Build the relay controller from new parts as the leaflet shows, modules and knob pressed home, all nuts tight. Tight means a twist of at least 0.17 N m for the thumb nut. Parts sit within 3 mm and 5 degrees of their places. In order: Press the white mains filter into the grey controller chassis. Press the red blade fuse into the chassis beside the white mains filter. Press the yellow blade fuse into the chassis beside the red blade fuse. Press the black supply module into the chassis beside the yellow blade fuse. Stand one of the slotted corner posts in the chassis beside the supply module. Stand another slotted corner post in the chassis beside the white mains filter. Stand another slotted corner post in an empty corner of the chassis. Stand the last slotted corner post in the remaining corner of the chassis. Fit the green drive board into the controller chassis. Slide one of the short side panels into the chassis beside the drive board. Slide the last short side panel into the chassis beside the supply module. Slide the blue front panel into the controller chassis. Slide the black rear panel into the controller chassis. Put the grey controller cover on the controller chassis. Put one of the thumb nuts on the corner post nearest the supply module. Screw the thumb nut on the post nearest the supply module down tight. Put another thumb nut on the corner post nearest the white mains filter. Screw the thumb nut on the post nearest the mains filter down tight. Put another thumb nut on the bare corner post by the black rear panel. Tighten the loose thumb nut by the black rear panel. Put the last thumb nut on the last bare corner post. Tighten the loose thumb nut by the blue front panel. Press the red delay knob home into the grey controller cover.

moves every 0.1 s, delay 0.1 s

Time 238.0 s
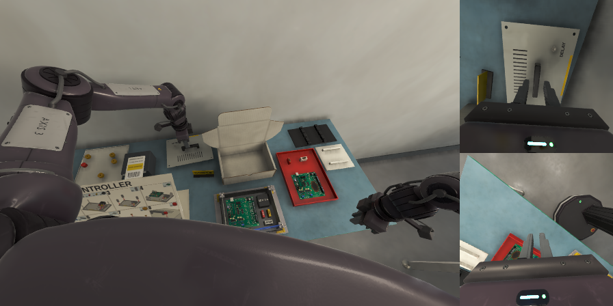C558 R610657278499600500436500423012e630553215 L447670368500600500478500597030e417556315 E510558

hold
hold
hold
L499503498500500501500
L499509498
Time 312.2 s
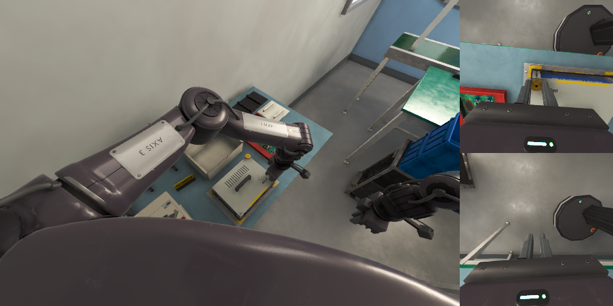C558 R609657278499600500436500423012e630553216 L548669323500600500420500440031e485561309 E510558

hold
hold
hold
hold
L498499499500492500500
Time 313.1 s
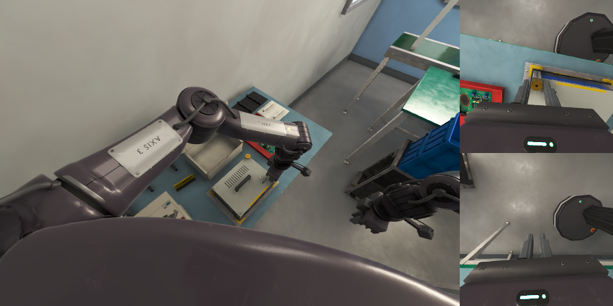C558 R609657278499600500436500423012e630553216 L548669323500600500453500412031e483565310 E510558

L498499499500447500500
L498499499500447500500
L498499499500447500500
L498499499500448500500
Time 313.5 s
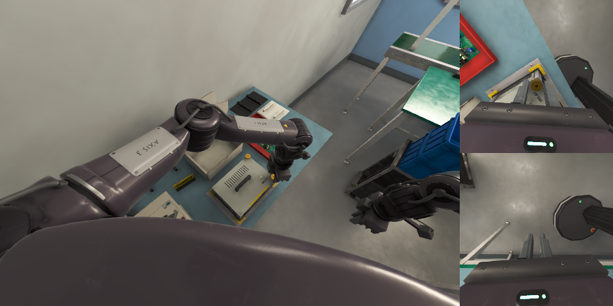C558 R609657278499600500436500423012e630553216 L547669323500600500532500405031e480571309 E510558

L499499499500447500500
L499500499500447500500
L498500498500447500500
L499499499500447500500
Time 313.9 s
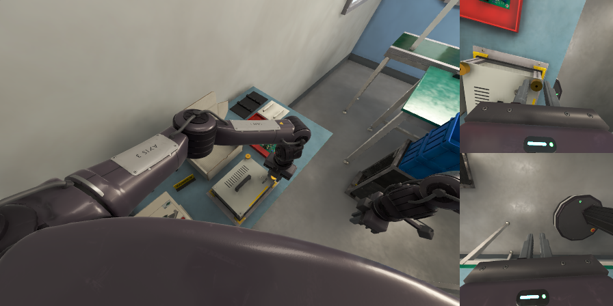C558 R609657278499600500436500423012e630553216 L547669323500600500591500458031e479577308 E510558

L499499499500447500500
L499499499500447500500
L498499499500447501500
L498499499500448500500
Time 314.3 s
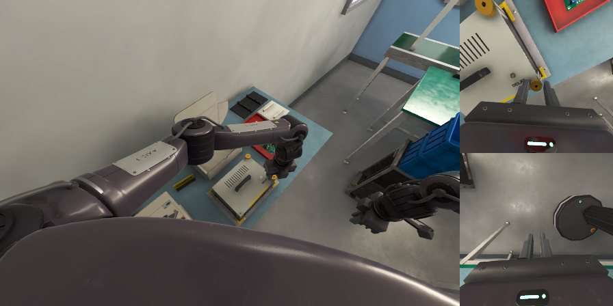C558 R609657278499600500436500423012e630553216 L547669323500600500593500537031e478581306 E510558

L499499498500448500500
L499499499500447500500
L499499499500447500500
L498500499500447500500
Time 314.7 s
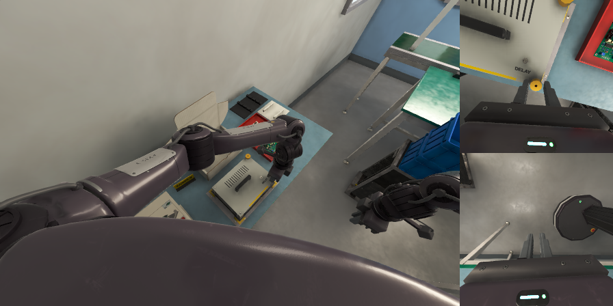C558 R609657278499600500436500423012e630553216 L547669323500600499537500593031e478585304 E510558

L498499499500447500500
L498499499500447500500
L499500499500447500500
L499499499500447500500
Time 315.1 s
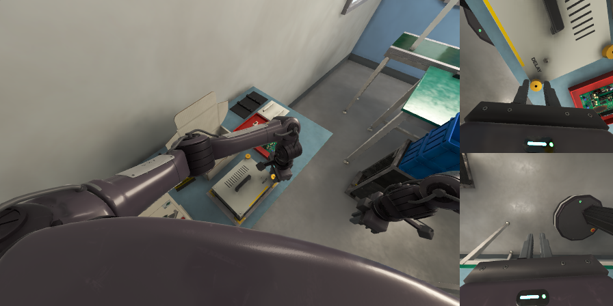C558 R609657278499600500436500423012e630553216 L547669323500600500458500591031e477589302 E510558

L499499498500447500490
L499499498500447500500
L499499499500450500500
L498499499500468500500
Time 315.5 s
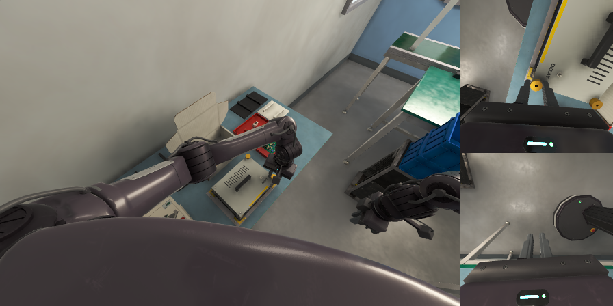C558 R609657278499600500436500423012e630553216 L547669323500600500406500533024e477593299 E510558

L498499499500490500500
L498499499500519500495
L499499499500543500500
L498499499500553500500
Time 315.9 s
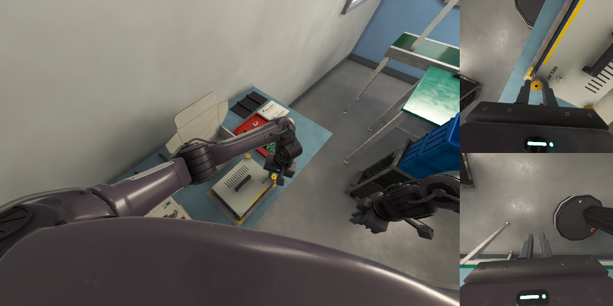C558 R609657278499600500436500423012e630553216 L547669323500600500415500553024e477592300 E510558

L498499499500554500500
L498499499500554500500
L498499499500554500500
L498499499500555500500
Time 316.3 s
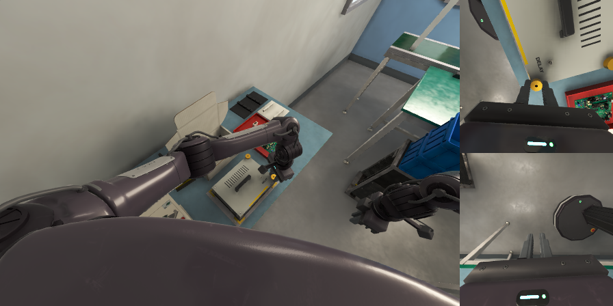C558 R609657278499600500436500423012e630553216 L547669323500600499482501598024e477588302 E510558

L498499499500555500500
L498499499500554500500
L498499499500554500500
L498499499500554500500
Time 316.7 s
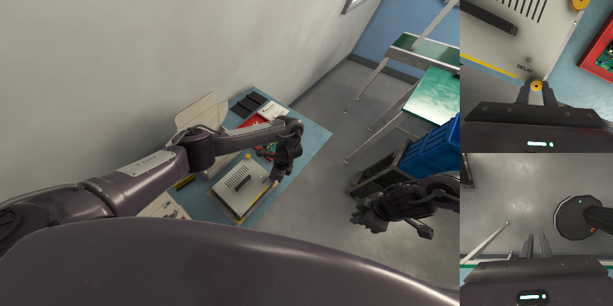C558 R609657278499600500436500423012e630553216 L547669323500600500561501579024e478585305 E510558

L498499499500554500500
L498499499500554500500
L498499500500555500500e505486504
L498499500500555500500
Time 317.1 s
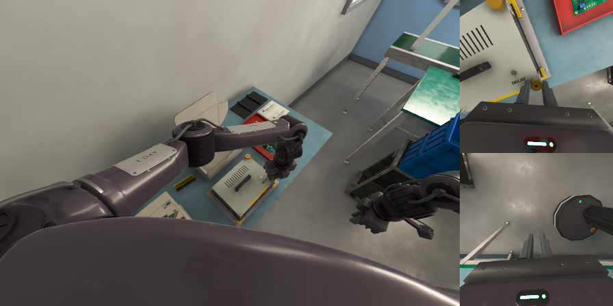C558 R609657278499600500436500423012e630553216 L547669323500600499600500508024e479580307 E510558

L499499500501554500500
L499499500501554499500
L499499500500554499500
L499499499500554500500
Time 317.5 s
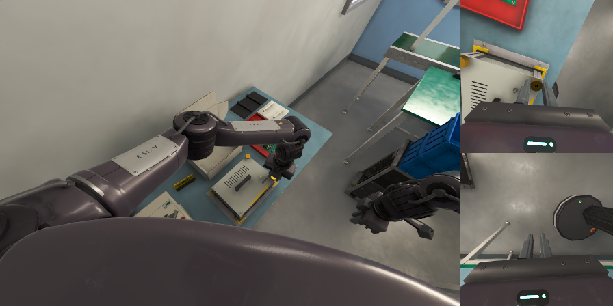C558 R609657278499600500436500423012e630553216 L547669323500600500573500432024e480575309 E510558

L499499499500554500500
L499499499500554500500
L499499499500554500500
L499499499500555500500
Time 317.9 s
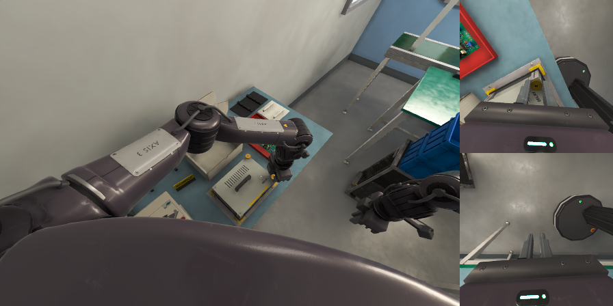C558 R609657278499600500436500423012e630553216 L547669323500600500499500400024e481569309 E510558

L499499499500555499500
L499498499500554499500
L499498499500554500510
L499498499501554500507
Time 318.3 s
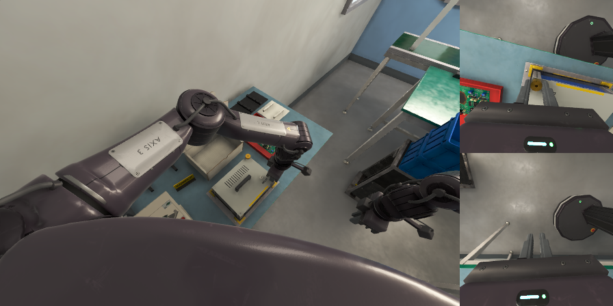C558 R609657278499600500436500423012e630553216 L547669323500600500425500434024e484563309 E510558

L499498499501550500500
L499498499500531500500
L499498499500511500500
hold
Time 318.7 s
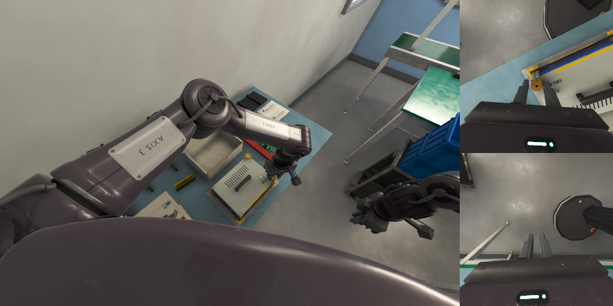C558 R609657278499600500436500423012e630553216 L547669323500600500403500477031e486558309 E510558

hold
hold
hold
L498500499500492500500
L498500499500482500500
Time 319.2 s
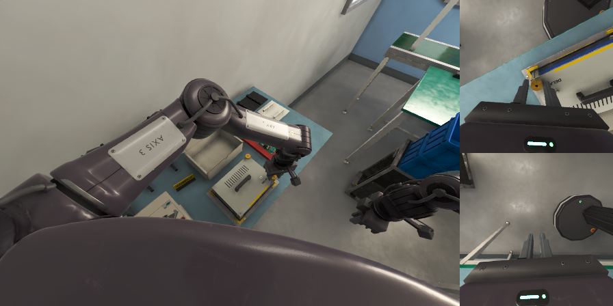C558 R609657278499600500436500423012e630553216 L547669323500600500404500472031e485559309 E510558

L498500500500467499500
L498500499500455499500
L498500499500449500500
L499499499500448500500
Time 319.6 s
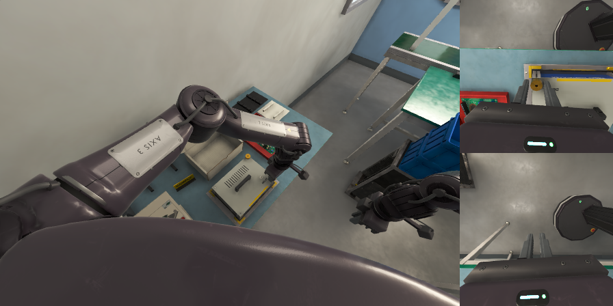C558 R609657278499600500436500423012e630553216 L547669323500600500439500421031e483564310 E510558

L499499499500448500500
L498499499500448500500
L499499499500448500500
L499500499500448500500
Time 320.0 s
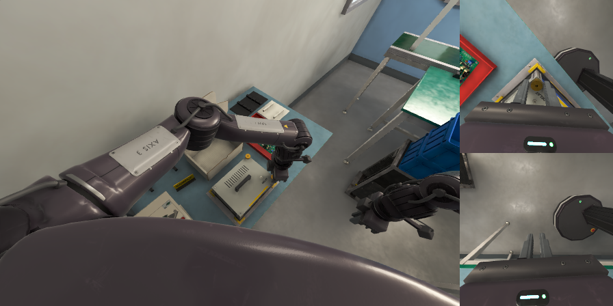C558 R609657278499600500436500423012e630553216 L547669323500600500514500401031e481570309 E510558

L498500499500448500500
L498499499500449500500
L499499499500449500500
L499499499500448500500
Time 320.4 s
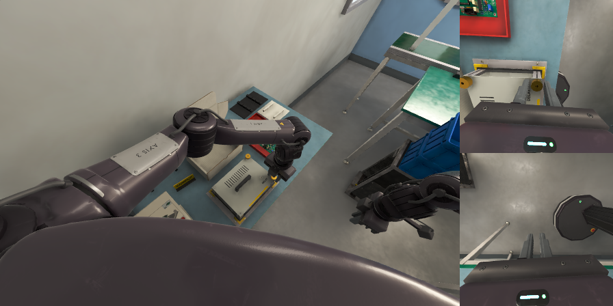C558 R609657278499600500436500423012e630553216 L547669323500600500580500440031e479576308 E510558

L498499498500448500500
L498499498500448500500
L499499499500448501500
L499500499500448501500
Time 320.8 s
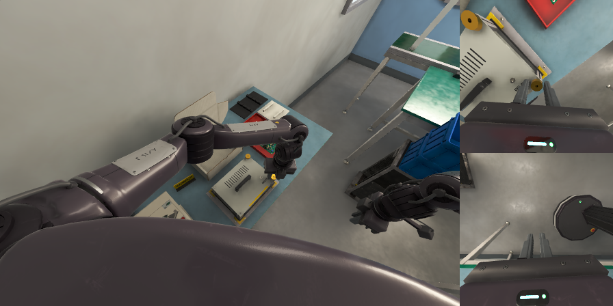C558 R609657278499600500436500423012e630553216 L547669323500600500599500516031e478580306 E510558

L499499499501448500500
L498499499501448500500
L498499499500448500500
L498499499500448500500
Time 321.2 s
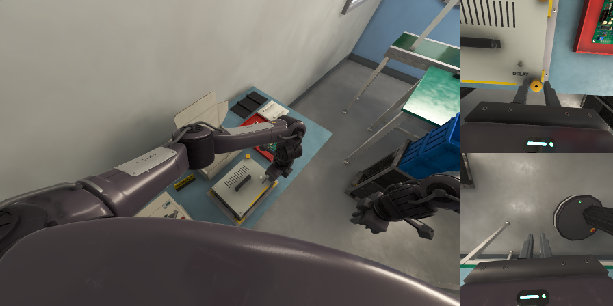C558 R609657278499600500436500423012e630553216 L547669323499600500557500582031e478585305 E510558

L499499499500448500500
L499500499500448500500
L499499498500448500500
L499499498500448500500
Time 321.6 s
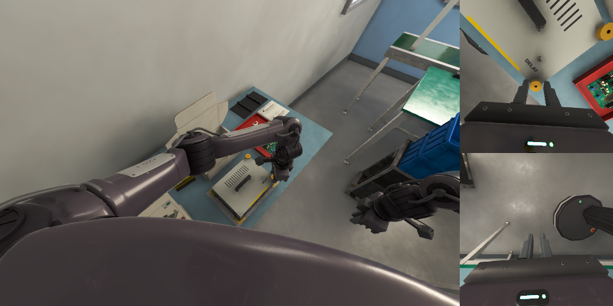C558 R609657278499600500436500423012e630553216 L547669323500600499481501598031e477588302 E510558

L499499499501448500500
L499499499500448500490
L499499499500448499500
L498499499500452500500
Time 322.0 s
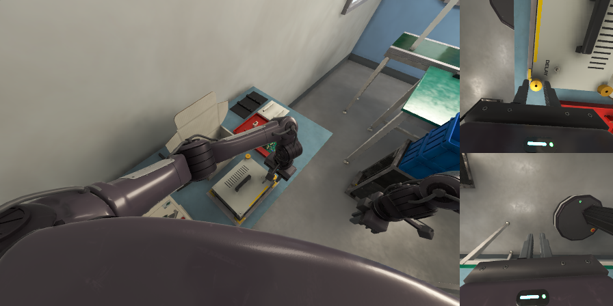C558 R609657278499600500436500423012e630553216 L547669323500600499417501555031e477592300 E510558

L498499499500468500500
L499499499501490500500
L498499499501519500500
L498499499500543500500
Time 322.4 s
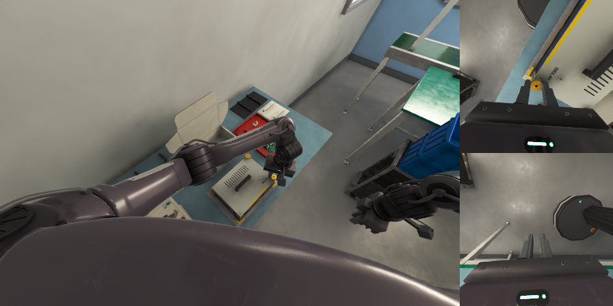C558 R609657278499600500436500423012e630553216 L547669323500600500409500542024e477593299 E510558

L498499499500553500495
L498499499500554500500
L498499499500554500500
L498499499500554500500
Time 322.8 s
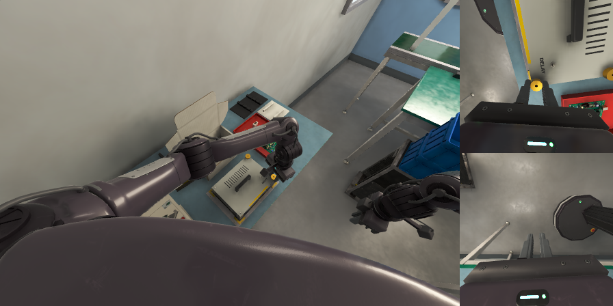C558 R609657278499600500436500423012e630553216 L547669323500600500468500595024e477589302 E510558

L498499499500555500500
L498499499500555500500
L498499499500554500500
L498499500500554500500
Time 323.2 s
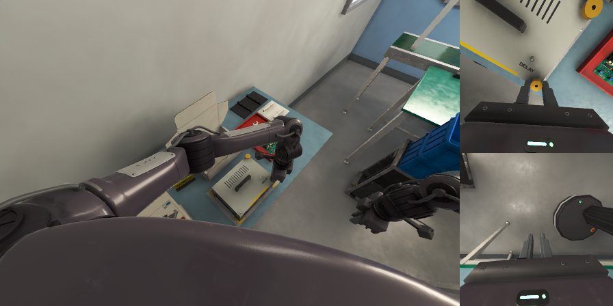C558 R609657278499600500436500423012e630553216 L547669323500600499549501587024e477586304 E510558

L498499500500554500500
L498499500501554500500
L498499500501555500500
L498499500500554500500
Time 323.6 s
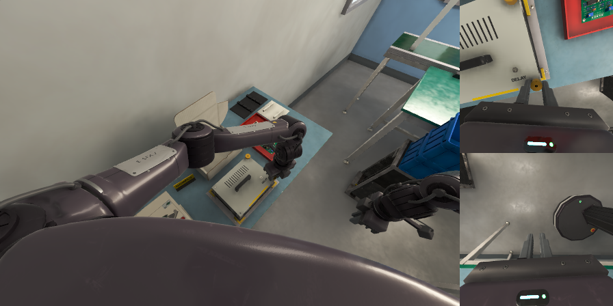C558 R609657278499600500436500423012e630553216 L547669323500600500598500522024e478581306 E510558

L498499500500554500500e506486503
L498499500501555500500
L498499500501554500500
L498499500500554500500
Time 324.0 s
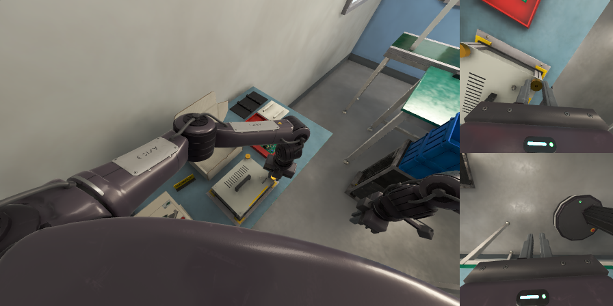C558 R609657278499600500436500423012e630553216 L547669323500600500582500443024e479576308 E510558

L499499500500554500500
L499499500500554500500
L499499500500554499500
L499499500500555499500
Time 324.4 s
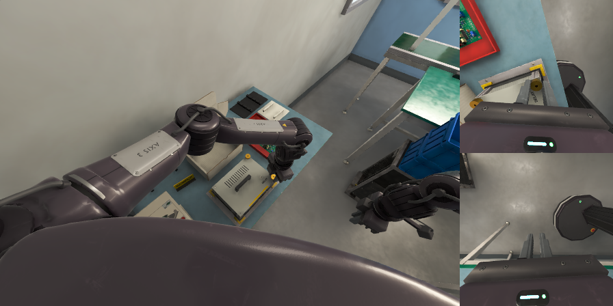C558 R609657278499600500436500423012e630553216 L547669323500600500514500401024e481571309 E510558

L499499500501555500500
L499499499501554500500
L499499499500554500500
L499499499500554500510
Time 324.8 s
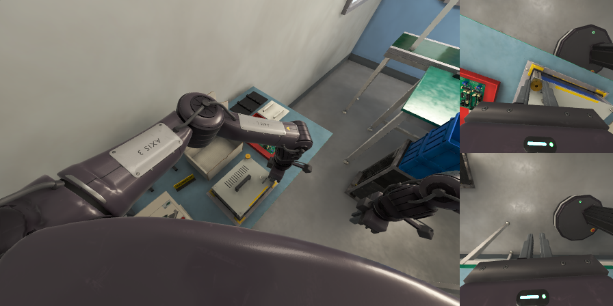C558 R609657278499600500436500423012e630553216 L547669323500600500436500424024e483564310 E510558

L499499499500554499507
L499499499500551500500
L498499499501532500500
hold
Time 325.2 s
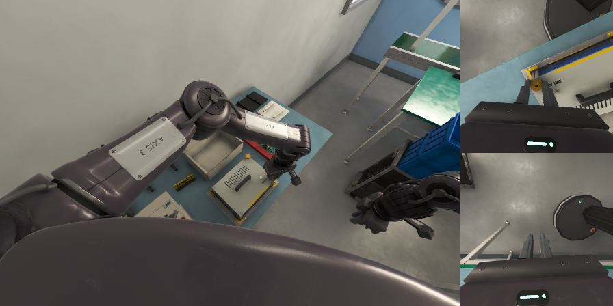C558 R609657278499600500436500423012e630553216 L547669323500600500402500482031e486558309 E510558

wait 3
L499499499
hold
L499499499
hold
L499499499500496500500
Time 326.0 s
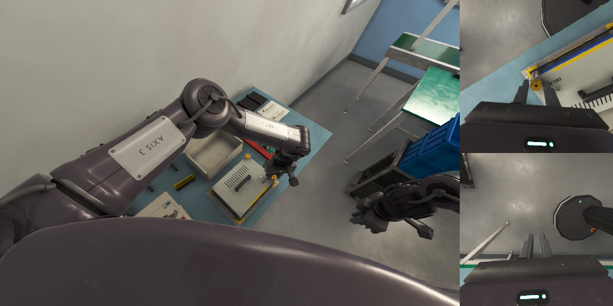C558 R609657278499600500436500423012e630553216 L547669323500600500402500482031e486558309 E510558

L499499499500477500500
L499499499500457500500
L498499499500448500500
L498499499500447500500
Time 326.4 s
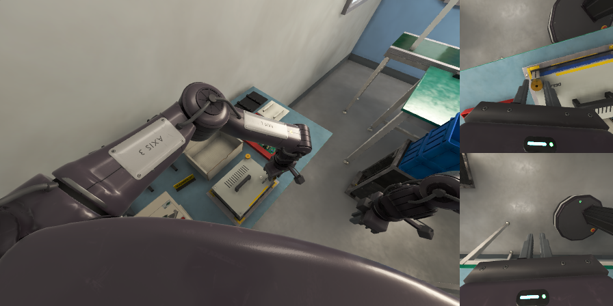C558 R609657278499600500436500423012e630553216 L548669323500600500419500442031e484563309 E510558

L498500500500446500500
L498500499500446500500
L498499499500446500500
L498499499501446500500
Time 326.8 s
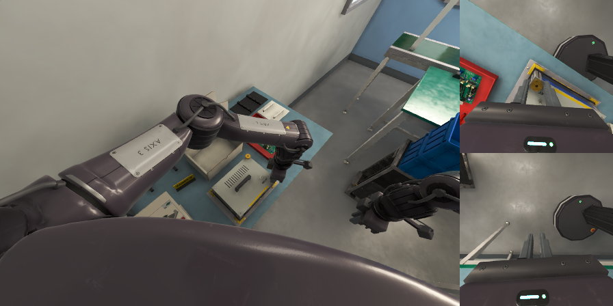C558 R609657278499600500436500423012e630553216 L547669323500600500488500401031e481569309 E510558

L499499499501447500500
L499499499500447500500
L498499499500446500500
L498500499500446500500
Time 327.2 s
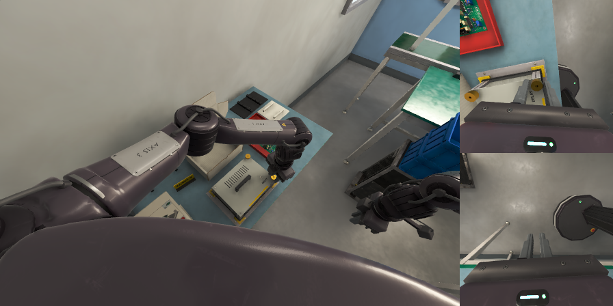C558 R609657278499600500436500423012e630553216 L547669323500600500565500424031e480575308 E510558

L499500498500446500500
L499499498501446500500
L499499499501447500500
L499499499500447500500
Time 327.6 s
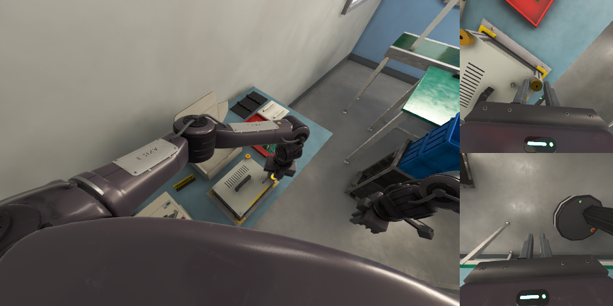C558 R609657278499600500436500423012e630553216 L547669323499600500600501496031e479580307 E510558

L498499499500446500500
L498499498500446500500
L499499499500446500500
L499499499500447500500
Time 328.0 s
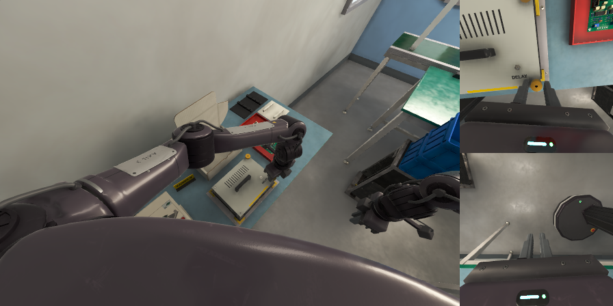C558 R609657278499600500436500423012e630553216 L547669323500600500571501571031e478584305 E510558

L499499498500447500500
L498499499501446500500
L498500499500446500500
L499500499500446500500
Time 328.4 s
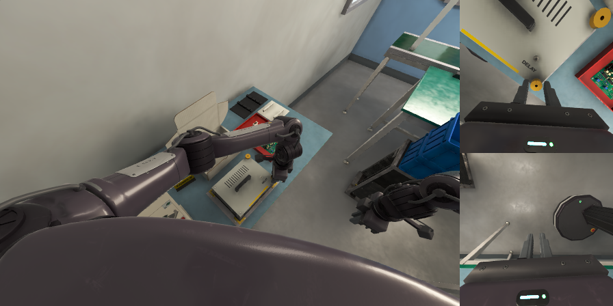C558 R609657278499600500436500423012e630553216 L547669323500600500496500600031e477589302 E510558

L499499499500446500500
L499499499500446500490
L499499499500446500500
L499499499500450500500
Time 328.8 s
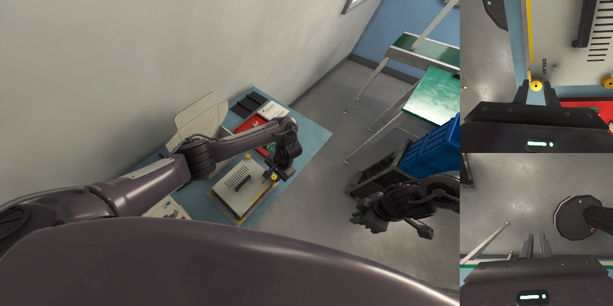C558 R609657278499600500436500423012e630553216 L547669323500600499424500565031e477592300 E510558

L498499499500468500500
L498499499501490500500
L498499499501519500500
L498499499500543500500
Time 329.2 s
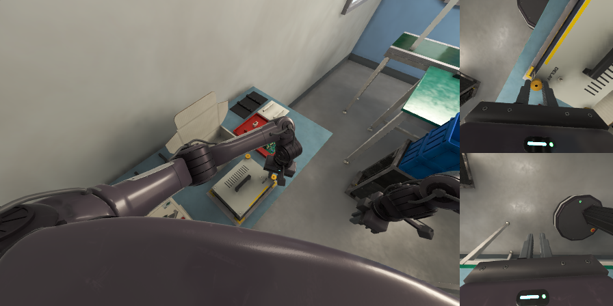C558 R609657278499600500436500423012e630553216 L547669323500600500407500536024e477593299 E510558

L498499499500553500496
L498499499500554500500
L498499499500554500500
L498499499500554500500
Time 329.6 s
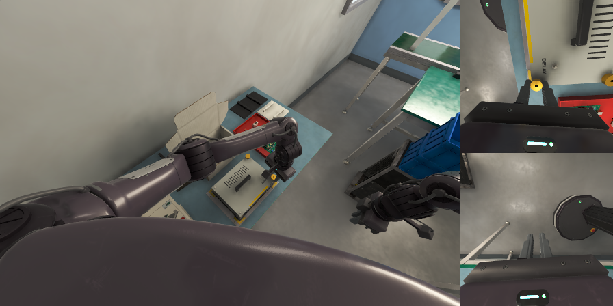C558 R609657278499600500436500423012e630553216 L547669323500600500460500591024e477590302 E510558

L498499499500555500500
L498499499500555500500
L498499499500554500500
L498499500500554500500
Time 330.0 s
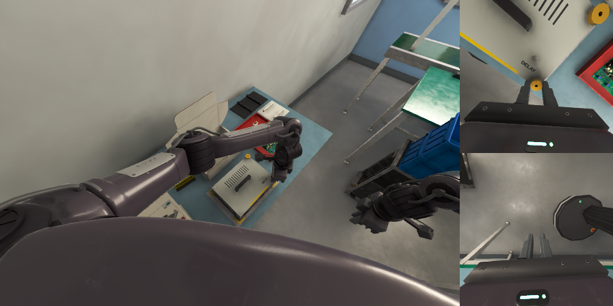C558 R609657278499600500436500423012e630553216 L547669323500600499541501591024e478586304 E510558

L498499500500554500500
L498498500501554500500
L498498500501555500500
L498498500501555500500
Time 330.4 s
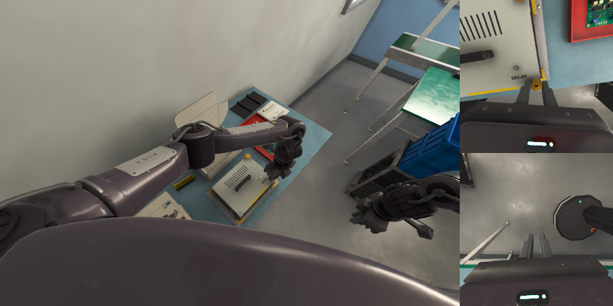C558 R609657278499600500436500423012e630553216 L547669323500600500595501531024e478582306 E510558

L498498500500554500500
L498498500500554500500
L499498500501554500500e506485503
L499498500501554499500
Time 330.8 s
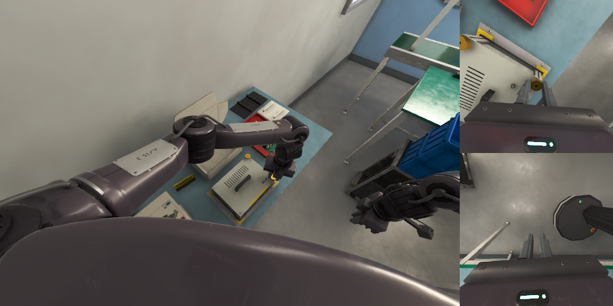C558 R609657278499600500436500423012e630553216 L547669323499600500587500451024e479576308 E510558

L499498500500554500500
L499498500500554500500
L499498500501554499500
L499498500501555499500
